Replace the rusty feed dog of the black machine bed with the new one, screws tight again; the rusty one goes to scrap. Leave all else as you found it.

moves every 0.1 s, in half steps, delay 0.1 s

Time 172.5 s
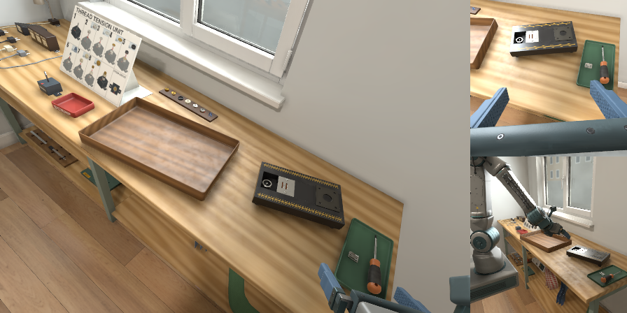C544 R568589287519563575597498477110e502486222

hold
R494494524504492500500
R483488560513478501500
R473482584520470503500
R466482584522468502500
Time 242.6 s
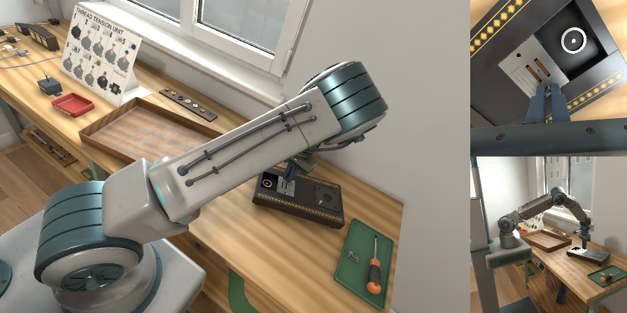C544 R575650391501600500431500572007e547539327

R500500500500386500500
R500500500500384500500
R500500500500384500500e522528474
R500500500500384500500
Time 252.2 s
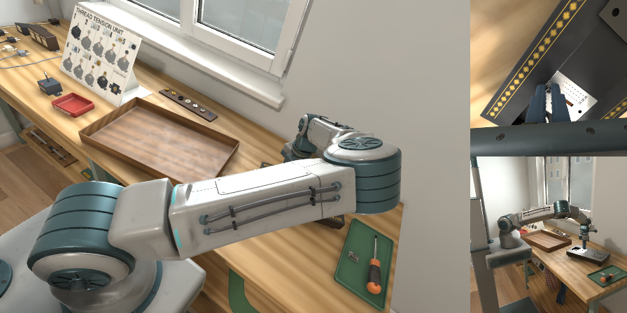C544 R575650391501600500550500413007e558556312

R498500501498398501500
R498500501501434502500
hold
R498500501500496500500
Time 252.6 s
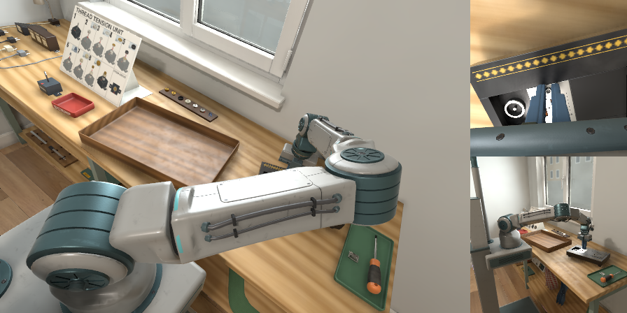C544 R575650391501600500593499463007e560560310

hold
R498500501500500500510
R498500501500500500509
hold
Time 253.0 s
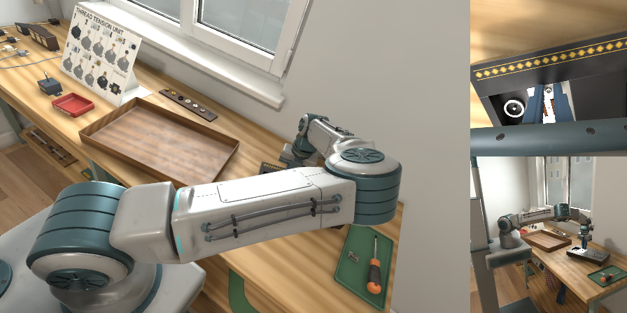C544 R575650391500600500594500465017e560560310

hold
R501500497500508500500
R501500497500544500500
R500500500500584500500e495486504
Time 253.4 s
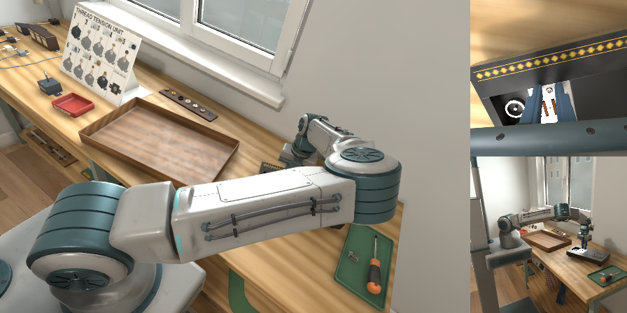C544 R575650391501600500593500463016e560560310

R501498502500606500500
R500498500500610500500
R500498500500610500500e491478510
R498500501500610500500
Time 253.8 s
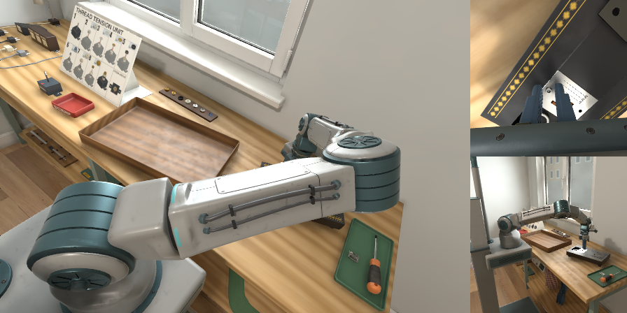C544 R575650391500600500541500409016e558556312

R500500500500610500500
R502500499500610500500e490478513
R500500500500610500500
R500500500500610500500
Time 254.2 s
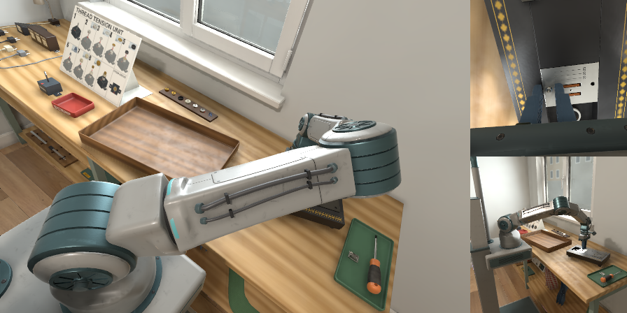C544 R575650391500600500464500407016e556551315

R500498500500610500500e487476516
R500498500500610500500
R500500500500610500500e485478517
R500500500500608500500
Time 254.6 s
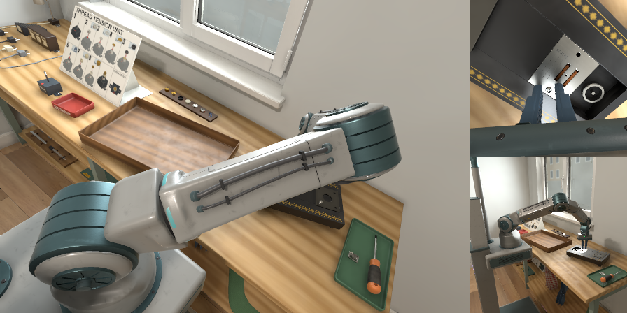C544 R575650391500600500413500451016e553547319

R500500500500608500500
R499500498500610500500e482478520
R498498501500610500500
R498500501500610500500
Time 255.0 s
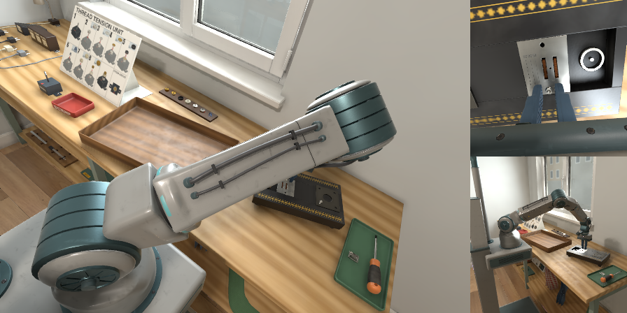C544 R575650391500600500407500536016e550542323

R500498500500610500500e482480524
R500500500500610500500
R502500499500610500500
R500500500500610500500
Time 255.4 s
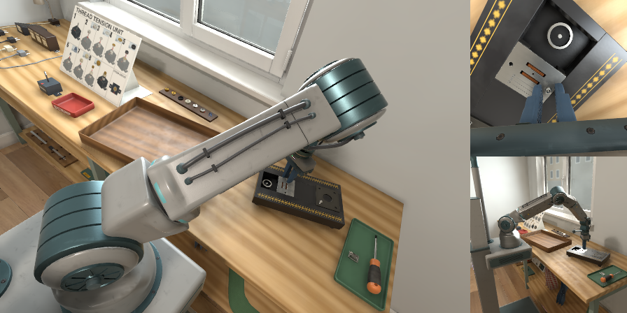C544 R575650391500600500451500587016e545538328

R500498500500610500500e477486524
R499498498500610500500
R500500500500608500500
R501500502500608500500
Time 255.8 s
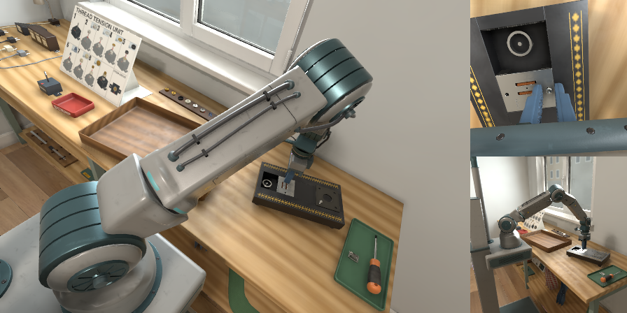C544 R575650391500600500528500596016e540535334

R500500500500610500500e476490527
R499500498500610500500
R500500500499610498500
R500500500499610498500
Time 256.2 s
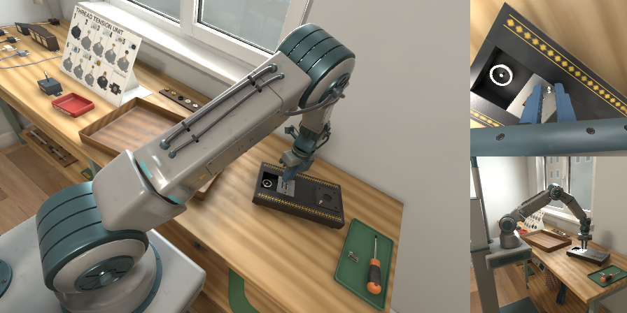C544 R575650391500600501592500539016e535532340

R500500500500610500500e476496527
R499500498502602499500
R500500500500564500500
R499500503500524500500
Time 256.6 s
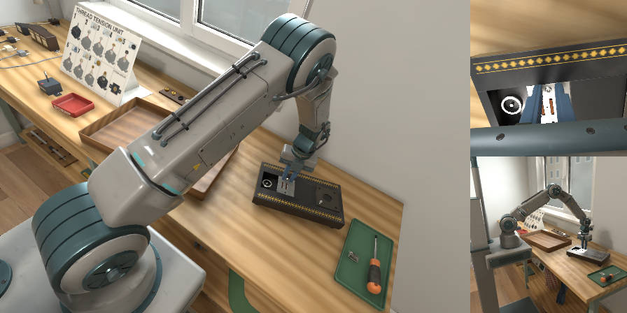C544 R575650391500600501594500467016e530531346

R502500499500504500500
R501500497
R500500500500500500484
R500500500
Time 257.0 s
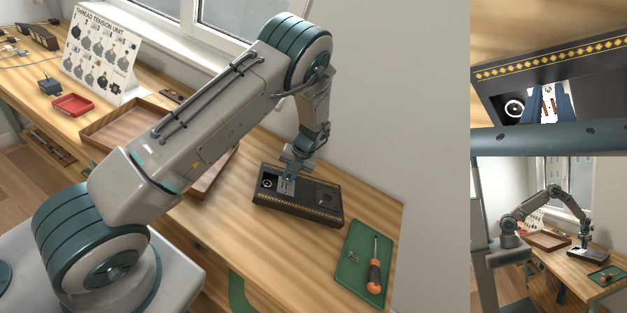C544 R575650391500600501593500463016e529531347

hold
hold
R500500500500492500500
R500500500500456500500
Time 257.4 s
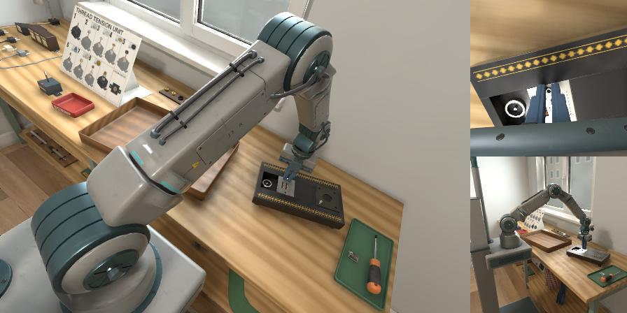C544 R575650391500600501593500463007e529531347

R499500498500416500500e522502474
R499500498500394500500
R499500498500390500500
R499500498500390500500e529506469
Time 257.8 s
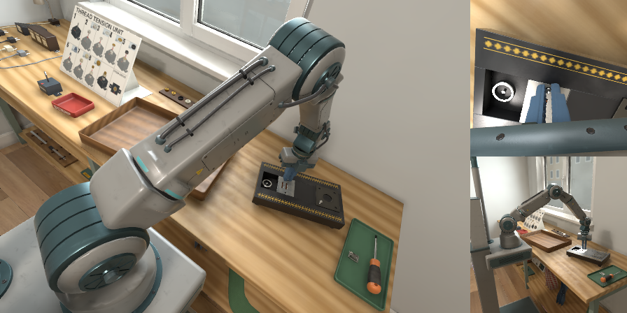C544 R575650391501600501599499511007e532532343

R499500498500390500500
R500500500498390501500
R500500500498392501500e529514469
R500500500500392500500
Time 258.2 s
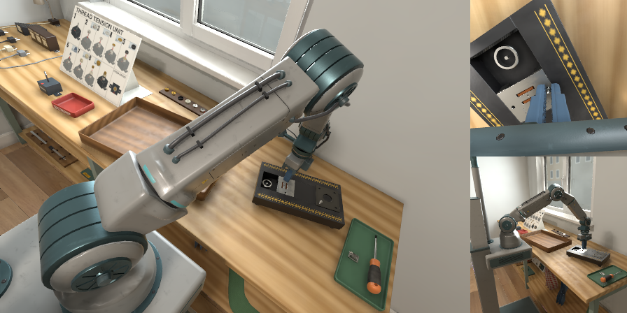C544 R575650391501600500554500584007e538533337

R500500500501390502500
R500500500500390500500
R500500500500390500500e524518469
R500500500500390500500
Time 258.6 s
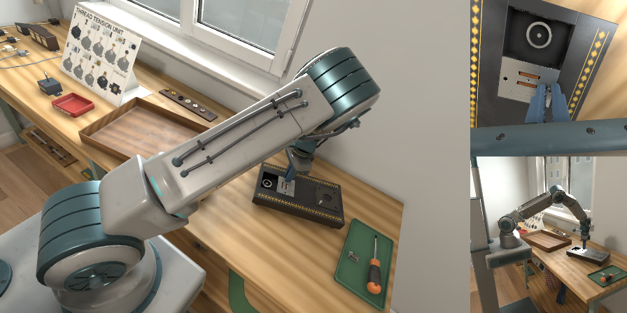C544 R575650391501600500478500598007e543536331

R500500500500390500500
R500500500500390500500
R500500500500390500500e524524473
R500500500500390500500
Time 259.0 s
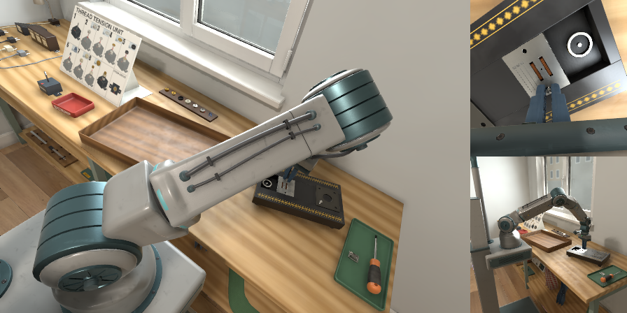C544 R575650391501600501421500561007e547540325

R500500500500390500500
R500500500500390500500e519524477
R500500500500392500500
R500500500500390500500
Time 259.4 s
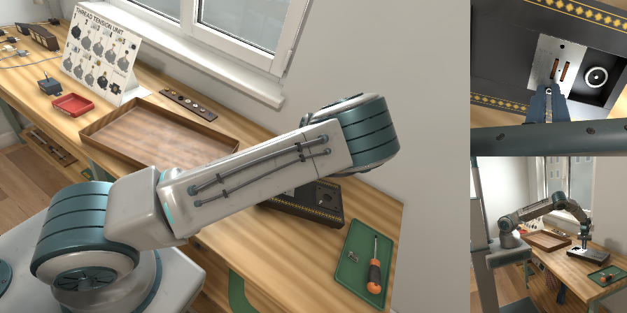C544 R575650391500600500403500477007e552544320

R500500500500390500500e515524479
R500500500500390500500
R500500500500390500500e515526477
R500500500500390500500
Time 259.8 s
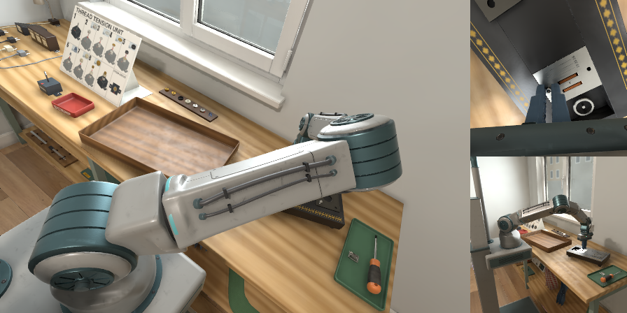C544 R575650391500600500447500415007e555549316

R500500500500390500500
R500500500500390500500e511524485
R500500500500390500500
R500500500500390500500
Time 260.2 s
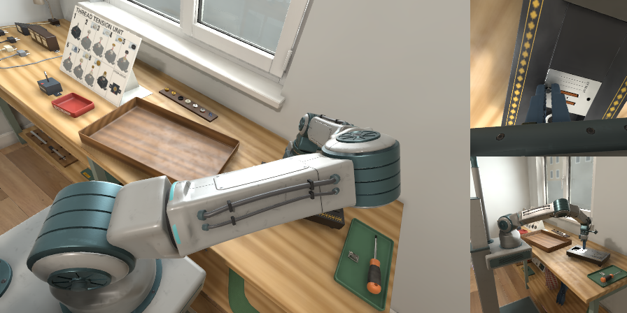C544 R575650391500600500513500401007e558554313

R500500500500390500500e508522488
R500500500500390500500
R500500500500398500500e507522491
R500500500500434500500
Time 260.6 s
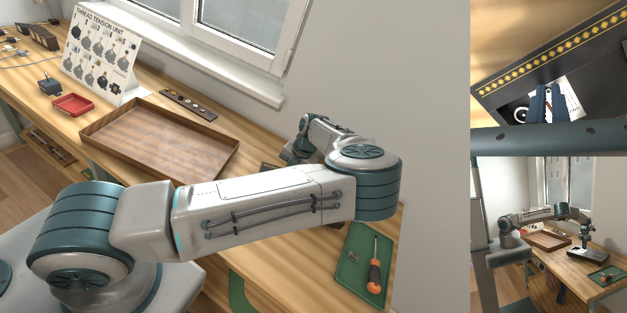C544 R575650391500600500585500448007e559559311

R500500500500474500500
hold
hold
R499500498500500500510
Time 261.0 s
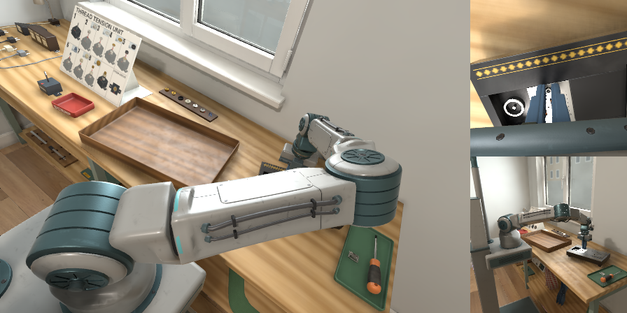C544 R575650391500600500594500466007e560560310

R499500498500500500509
R500500500
hold
R500500500500508500500
R500500500500546500500
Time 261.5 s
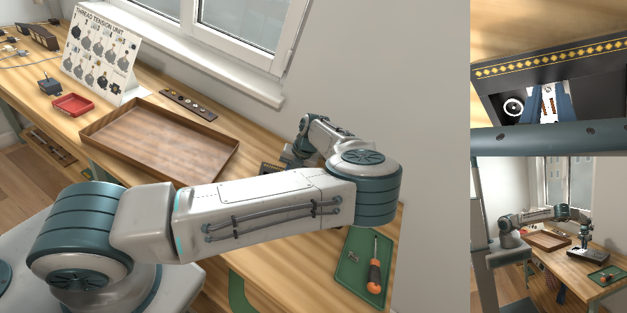C544 R575650391500600500594500465017e560560310

R498500501500586500500e496488506
R498500501500608500500
R500498500500612500500
R502498499500614500500e492478512
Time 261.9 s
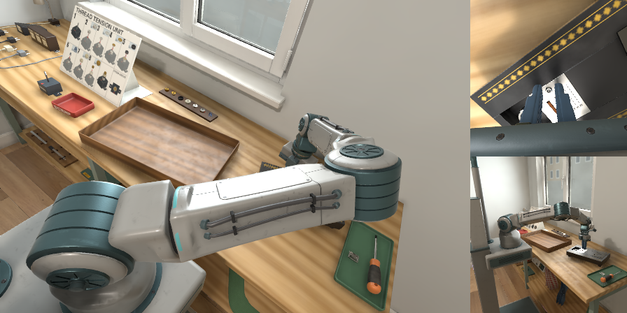C544 R575650391500600500565500424016e559558311

R500500500500614500500
R500500500500614500500
R500498500500614500500e489476515
R500498500500614500500
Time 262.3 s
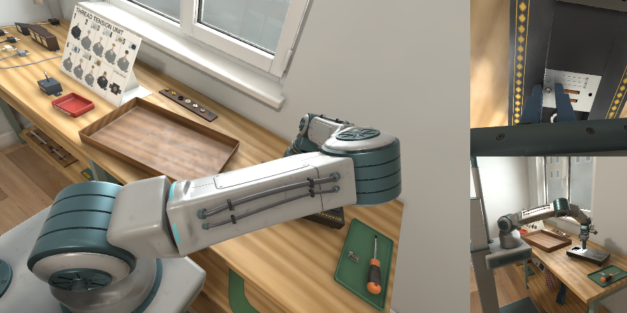C544 R575650391500600500490500401016e557553314

R500500500500614500500
R500500500500614500500e487476516
R500500500500614500500
R500500500500614500500
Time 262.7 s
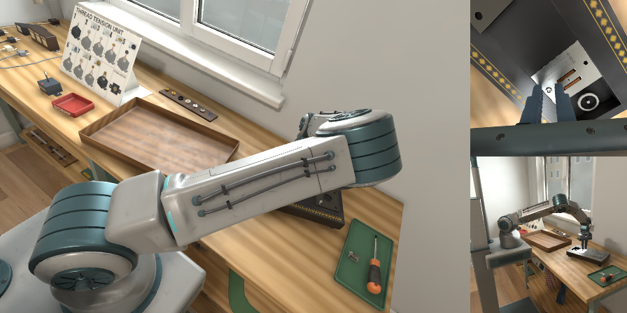C544 R575650391500600500420500440016e554548317

R500500500500614500500e484478519
R498498501500612500500
R499500498500612500500
R500498500500614500500
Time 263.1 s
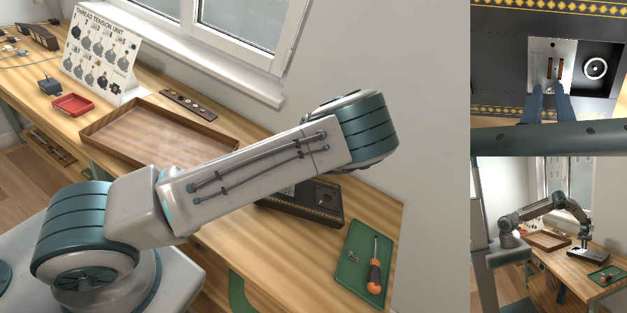C544 R575650391500600500401500517016e551543322

R500500500500614500500e481480523
R502500499500614500500
R500500500500614500500
R498498501500614500500
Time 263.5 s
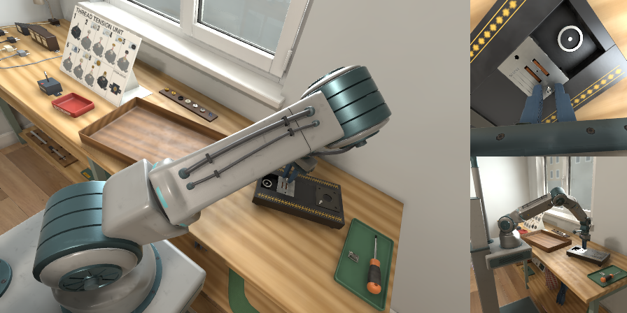C544 R575650391500600500444500583016e546538327

R498500501500612500500e477484524
R502500499500612500500
R502500499500614500500
R500498500500614500500
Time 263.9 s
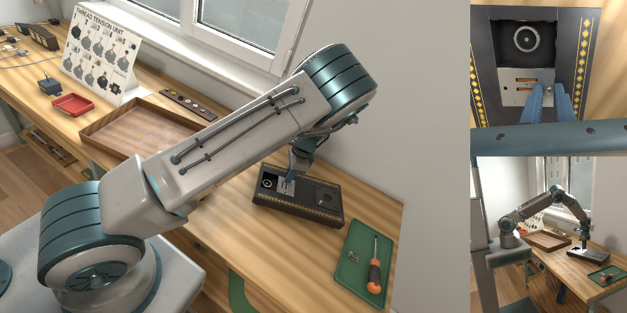C544 R575650391500600500522500598016e541535333

R498500501502612499500e476488527
R499500498500612500500
R500500500500614500500
R501498502500614500500
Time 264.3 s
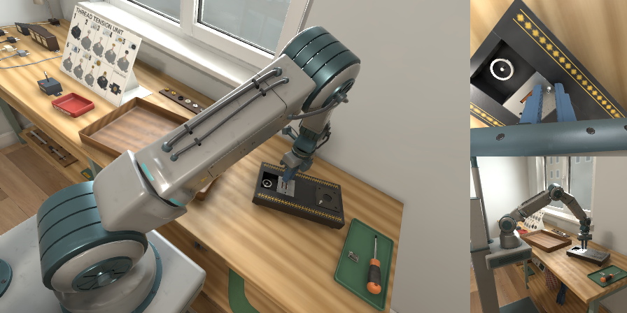C544 R575650391500600501586500551016e536533339

R500500500500614500500e474496527
R499500498500612500500
R499502498500606500500e461498543
R500500500499568498500
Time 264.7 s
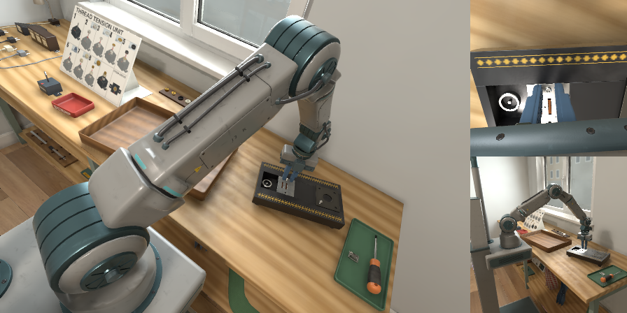C544 R575650391500600501596500472016e530532345

R501500502499526498500
hold
hold
R498500501500500500484
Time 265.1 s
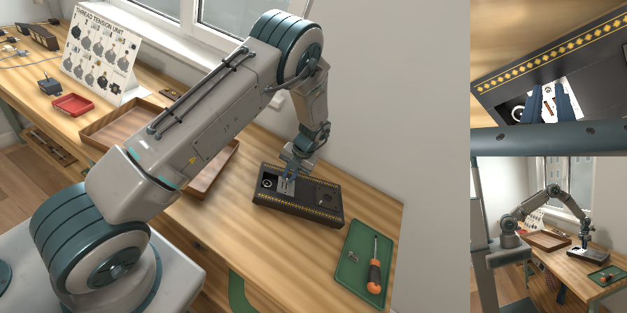C544 R575650391501600501583500444016e526531350

hold
Re492500507
hold
R500498500500492500500
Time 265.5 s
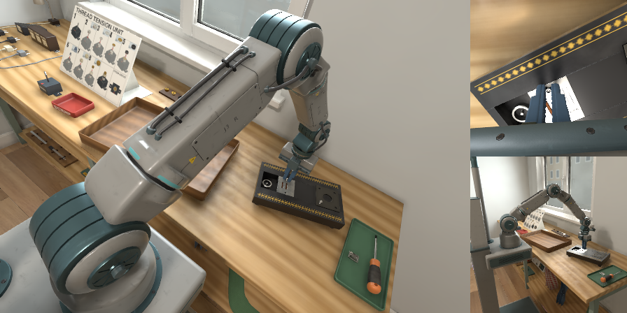C544 R575650391500600501583500444007e525531350

R500498500500456500500e505500496
R500498500498416501500
R500498500500394500500
R500498500500390500500
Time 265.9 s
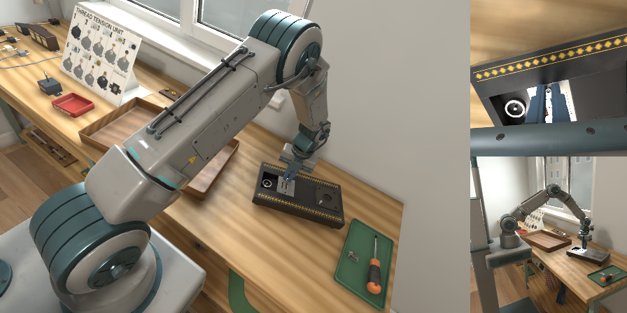C544 R575650391500600501593500462007e526531349

R500498500501390502500
R499498498500390500500e530502467
R499498498500390500500
R499500498500392500500
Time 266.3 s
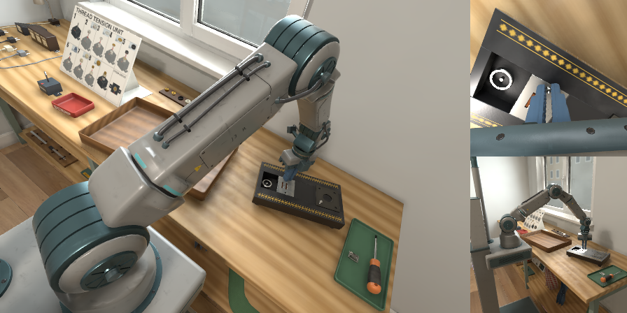C544 R575650391500600500588499548007e532532344

R499500498501392502500
R499498498501390502500
R499498498500390500500e530512467
R499500498500390500500
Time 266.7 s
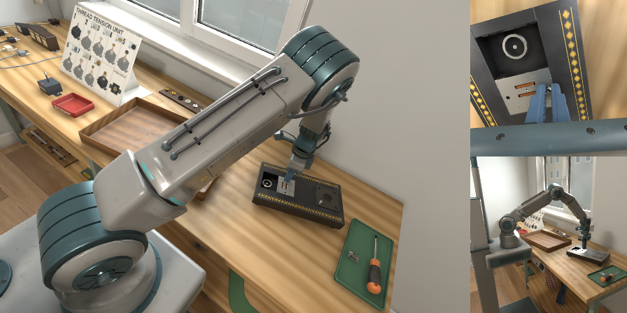C544 R575650391500600501528499596007e537533338

R499500498500392500500
R499500498498392501500
R499500498498390501500
R499498498500390500500e528520468
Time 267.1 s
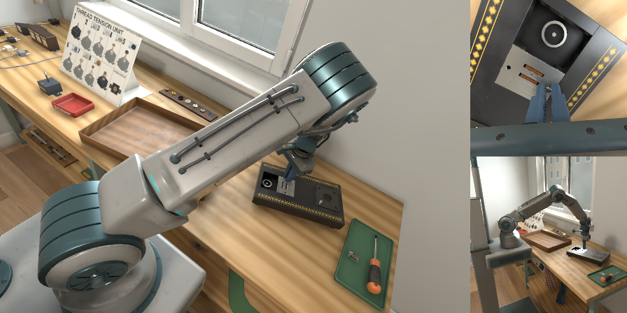C544 R575650391501600501461500592007e542535332

R499498498500390500500
R499500498500390500500
R499500498498392501500
R499500498498392501500
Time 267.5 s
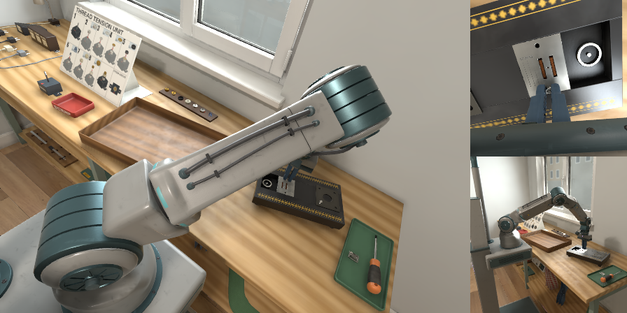C544 R575650391500600501404500528007e547539325

R499500498500390500500e522524474
R499500498500390500500
R499500498500390500500
R499500498500390500500
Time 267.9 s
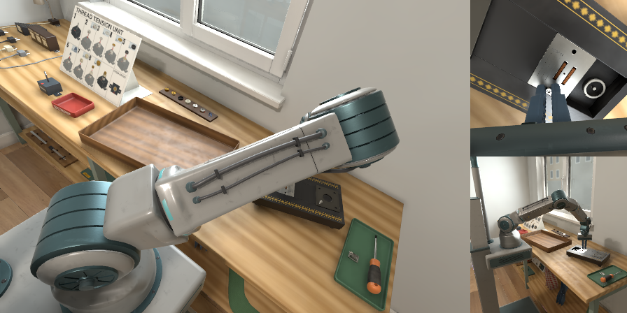C544 R575650391500600500412501452007e551544321

R499500498500392500500e517526478
R499500498500392500500
R499500498500390500500
R499498498498390501500e513526484
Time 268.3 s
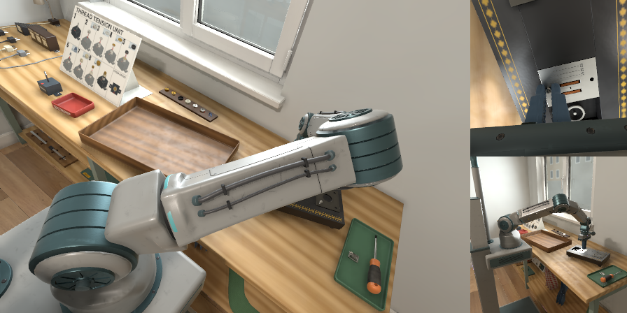C544 R575650391500600501472501404007e555549316

R500498500498390501500
R500498500500390500500
R500500500500390500500e512528482
R500500500500398500500e514532480
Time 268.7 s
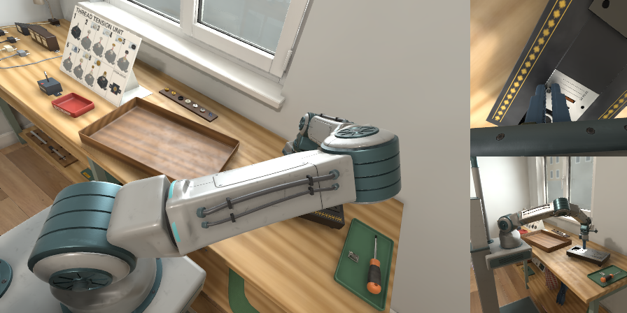C544 R575650391500600500549500413007e557553313

R500494500501434502500
R500486500
R500482500500496500500
R506480498
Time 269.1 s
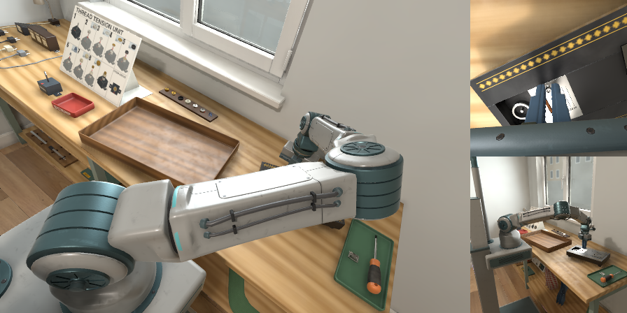C544 R575649391500600500584500446007e559557311

R538478492500506500500
R575480483500512500500e505512491
R599490478500514500500e509528494
R603500477500514500500
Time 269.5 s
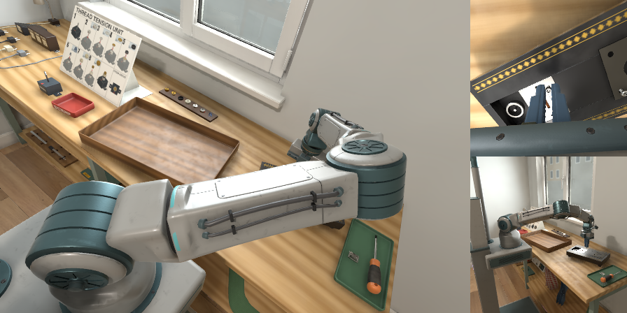C544 R580645390500600500583500444007e559557310

R595508478500512500500
R577514483499510498500
R546512491499506498500
hold
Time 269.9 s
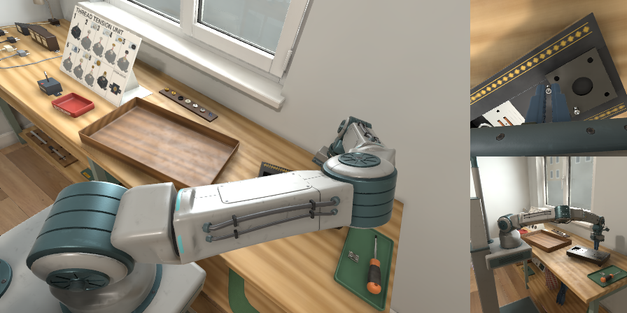C544 R600645385499600500577501436007e560563311

hold
hold
R500504500
R500508500
